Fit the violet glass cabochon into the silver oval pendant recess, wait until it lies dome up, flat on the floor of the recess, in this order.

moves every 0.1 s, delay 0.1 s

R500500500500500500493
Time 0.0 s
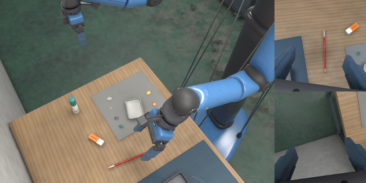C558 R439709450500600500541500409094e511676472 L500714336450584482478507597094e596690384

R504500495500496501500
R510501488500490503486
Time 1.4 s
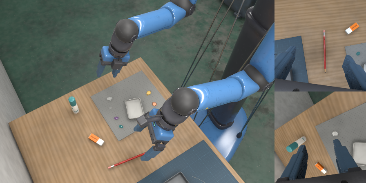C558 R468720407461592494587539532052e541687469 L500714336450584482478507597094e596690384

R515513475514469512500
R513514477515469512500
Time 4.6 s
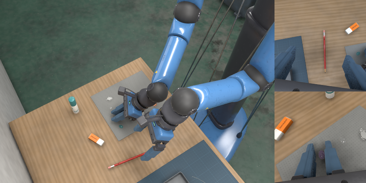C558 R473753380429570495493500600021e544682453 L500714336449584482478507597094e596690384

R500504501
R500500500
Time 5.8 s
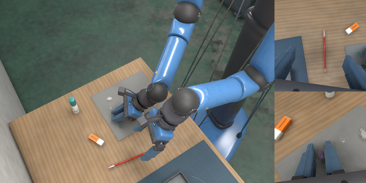C558 R473753381429570495493500600021e544682452 L500714336449584482478507597094e596690384

hold
R500499500500500500497
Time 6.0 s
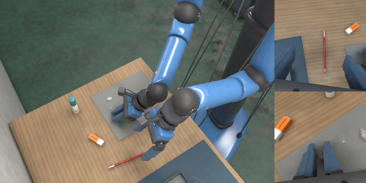C558 R473753381429570495493500600018e544682452 L500714336449584482478507597094e596690384

hold
R500500500500500500497
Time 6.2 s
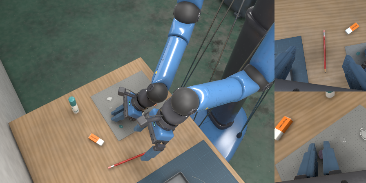C558 R473753380429570495493500600015e544682452 L500714336449584482478507597094e596690384

hold
R500500500500500500497
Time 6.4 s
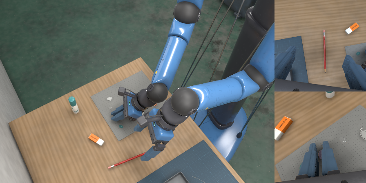C558 R473753380429570495493500600012e544682452 L500714336449584482478507597094e596690384

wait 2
R500500500500500500496
R500500500500500500509
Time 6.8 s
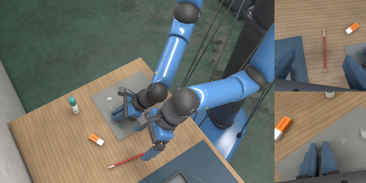C558 R473753380429570495493500600012e544682452 L500714336449584482478507597094e596690384

hold
hold
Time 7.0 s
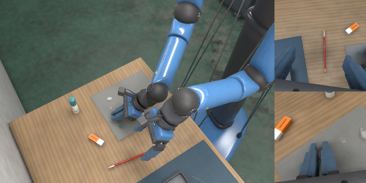C558 R473753380429570495493500600011e544682452 L500714336449584482478507597094e596690384

hold
hold
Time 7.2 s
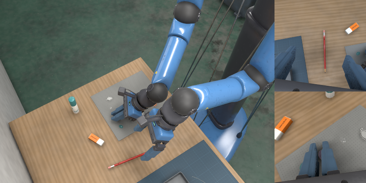C558 R473753380429570495493500600012e544682452 L500714336449584482478507597094e596690384

hold
R500491502500499500500
R498483506500498500500
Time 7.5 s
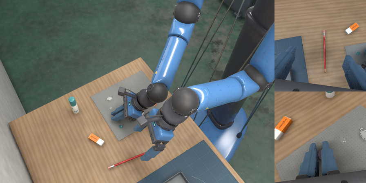C558 R473752381429570495492500600012e544682452 L500714336449584482478507597094e596690384

R494481517500496500500
R490484527500493500500
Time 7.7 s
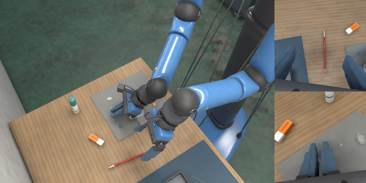C558 R473748382429570493490500600012e545684455 L500714336449585482478507597094e596690384

R489493530500492500500
R490503527500494501500
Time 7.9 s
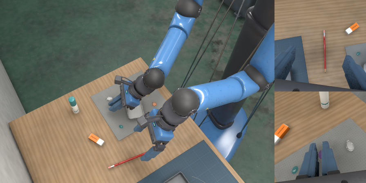C558 R470745389430571489484500599012e547686463 L500714336449584482478507597094e596690384

R493508519500495501500
R495509511500496500500
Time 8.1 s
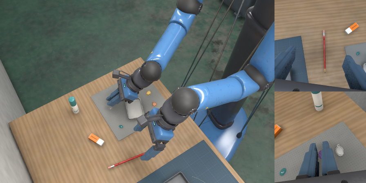C558 R468747395430570486480500598012e548688469 L500714336449584482478507597094e596690384

R498506505
hold
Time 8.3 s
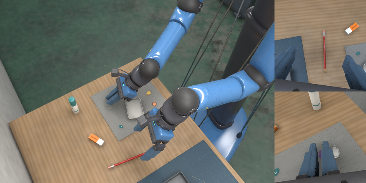C558 R467749397431570484477500597012e549689472 L500714336449584482478507597094e596690384

hold
hold
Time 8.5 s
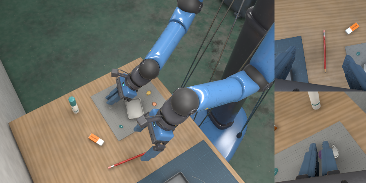C558 R468749396431570484477500597012e549689472 L500714336449584482478507597094e596690384

R498500506
R495501511
R494503513
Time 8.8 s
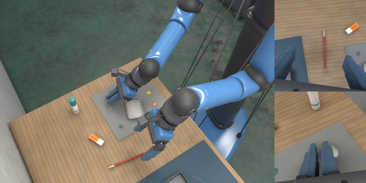C558 R467749397431570484478500597012e549689473 L500714336449584482478507597094e596690384

R495505514
R497506510
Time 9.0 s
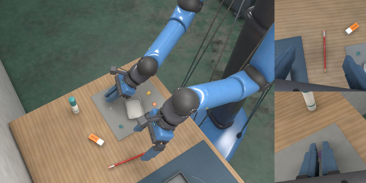C558 R466749400431570484477500597012e550689474 L500714336449584482478507597094e596690384

R498504504
R500502501
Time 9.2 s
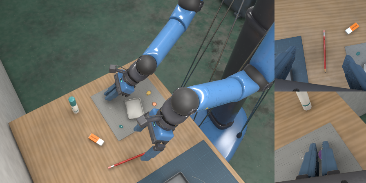C558 R465751403431570484477500597012e550689476 L500714336449584482478507597094e596690384

hold
hold
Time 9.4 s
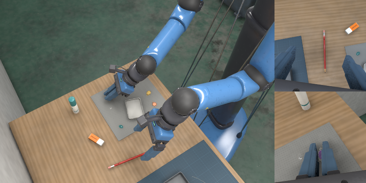C558 R465751403431570484478500597012e550689476 L500714336449584482478507597094e596690384

R500500500
hold
R500500500
R500501500
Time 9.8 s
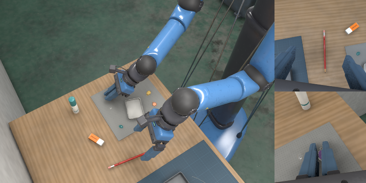C558 R465752403431570484477500597012e550689476 L500714336449584482478507597094e596690384

R500502500
R500503500
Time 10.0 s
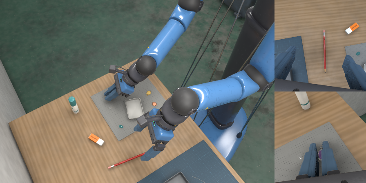C558 R465752403431570484477500597012e550689475 L500714336449584482478507597094e596690384

R500503500
R500503500
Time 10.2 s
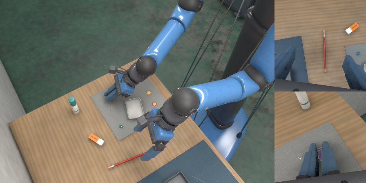C558 R465752403431570484477500597012e550689475 L500714336449584482478507597094e596690384

R500500500
hold
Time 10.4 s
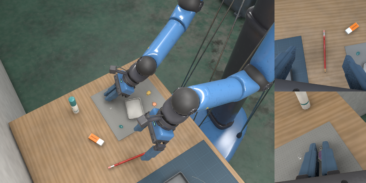C558 R465752403430570484477500597012e550689475 L500714336449584482478507597094e596690384

R500501500500500500497
R500500500500500500509
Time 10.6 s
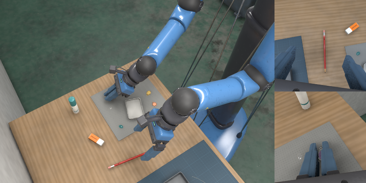C558 R465752403431570484477500597011e550689475 L500714336450584482478507597094e596690384

hold
hold
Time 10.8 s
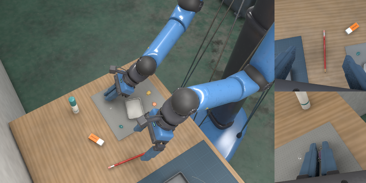C558 R465752403430570484477500597006e550689475 L500714336449584482478507597094e596690384

R500502500500500500497
R500501500500500500510
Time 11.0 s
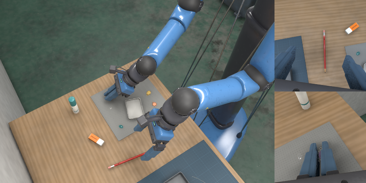C558 R465752403430570484477500597010e550689475 L500714336449584482478507597094e596690384

R501497500
R501491500500500500540
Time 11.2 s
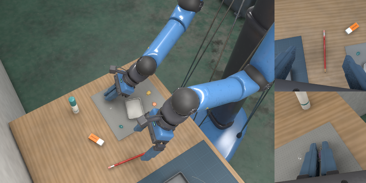C558 R465752403430570484477500597007e550689475 L500714336449584482478507597094e596690384

R503482501500500500540
R506472501500500500540
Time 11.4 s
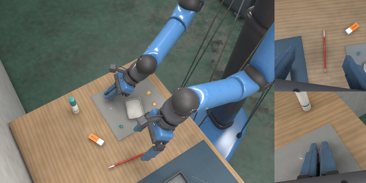C558 R465749403430570484477500597017e550689476 L500714336450585482478507597094e596690384

R509472502500500500540
R510477503500501500540
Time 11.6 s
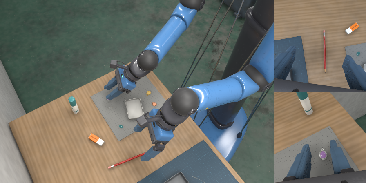C558 R467743403431570484477500597041e552690478 L500714336450584482478507597094e596690384

R509484503500501500540
R508489502500500500537
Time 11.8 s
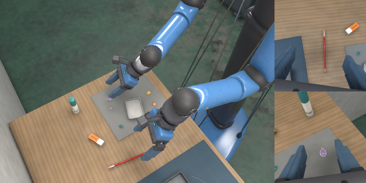C558 R469738404430570484478500598064e553690480 L500714336449584482478507597094e596690384

R504494501
R501498500
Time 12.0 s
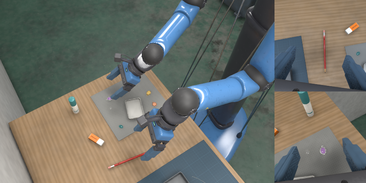C558 R471736404431570484478500598093e554690481 L500714336449584482478507597094e596690384

hold
hold
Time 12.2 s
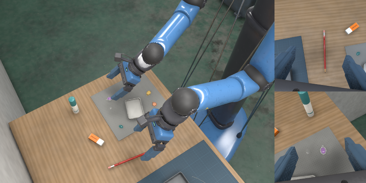C558 R471736404431570484478500598094e555690481 L500714336449584482478507597094e596690384

hold
hold
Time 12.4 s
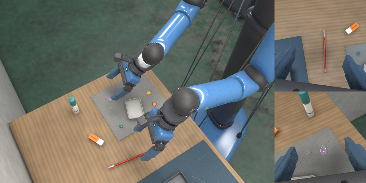C558 R471736404431570484478500598094e554690481 L500714336449584482478507597094e596690384

hold
hold
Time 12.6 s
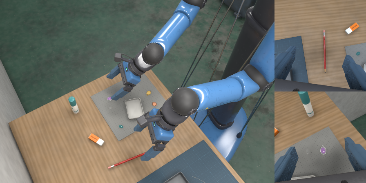C558 R471736404431570484478500598094e554690481 L500714336449584482478507597094e596690384

hold
hold
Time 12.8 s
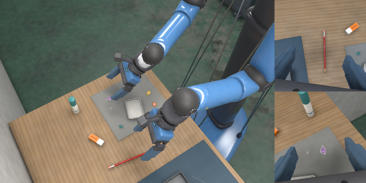C558 R471736404431570484478500598094e554690481 L500714336449584482478507597094e596690384

hold
hold
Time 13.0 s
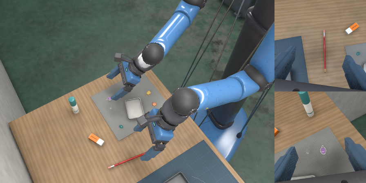C558 R471736404431570484478500598094e554690481 L500714336449584482478507597094e596690384

hold
hold
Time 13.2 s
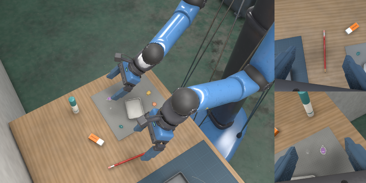C558 R471736404431570484478500598094e554690481 L500714336449584482478507597094e596690384

hold
hold
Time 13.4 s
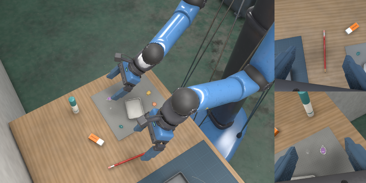C558 R471736404431570484478500598094e554690481 L500714336449584482478507597094e596690384

done
